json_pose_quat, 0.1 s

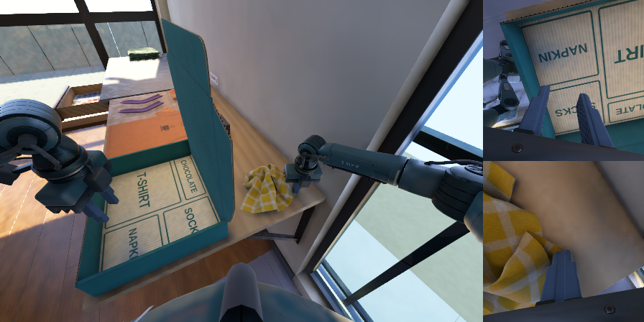R 552 -199 814, 11 1 -99, 2 -100 -1, 0. L 346 293 998, 5 0 -100, 100 0 5, 34. Base. Head 0 41. Camera 113 0 1340, 75 0 -66, 0 -100 0
{"right": {"position": [0.552, -0.199, 0.814], "rotation": [0.004, -0.998, -0.008, -0.056], "gripper": 0.000}, "left": {"position": [0.346, 0.293, 0.998], "rotation": [0.017, 0.706, 0.707, 0.017], "gripper": 0.034}, "base": [0.000, 0.000, 0.000], "head": [-0.001, 0.722]}

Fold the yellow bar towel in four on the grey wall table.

{"right": {"position": [0.551, -0.200, 0.819], "rotation": [0.004, -0.999, -0.008, -0.052], "gripper": 0.010}, "left": {"position": [0.347, 0.292, 0.998]}, "head": [-0.001, 0.723]}
